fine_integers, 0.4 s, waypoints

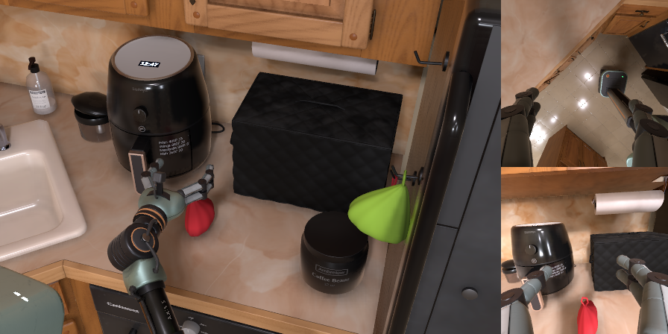R 659 -403 238, 70 -71 -4, -71 -70 0, 94, tips 0 -56 146, 12 55 147, -12 55 147. L 324 497 538, 0 0 -100, 0 -100 0, 126, tips 0 75 145, 12 -74 147, -12 -74 147. Camera -225 -90 1027, 68 -36 -64, -47 -88 0
65869,-40332,23835,17945,-7468,17296,9445,0,-5644,14555,1151,5491,14681,-1151,5531,14659,32419,49733,53813,31404,-28,-26,12610,0,7514,14544,1151,-7409,14653,-1152,-7409,14653

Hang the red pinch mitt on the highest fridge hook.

65823,-40351,20117,17930,-7425,17288,9425,0,-5665,14552,1152,5525,14678,-1152,5518,14649,32320,49780,50091,31412,-8,10,12610,0,7514,14544,1152,-7410,14652,-1151,-7410,14652
